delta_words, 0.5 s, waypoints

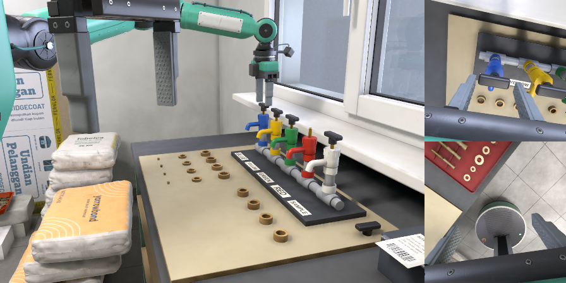R -74 59 326, 0 100 0, -41 0 -91, 110. L 158 198 1127, 1 100 2, 28 2 -96, 59. Base. Camera 403, 0 28 96, 100 2 0

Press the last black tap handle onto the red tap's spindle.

R down 1 tipaway 0 L left 22 up 61 near 15 tipnear 1 ccw 6 B500500500
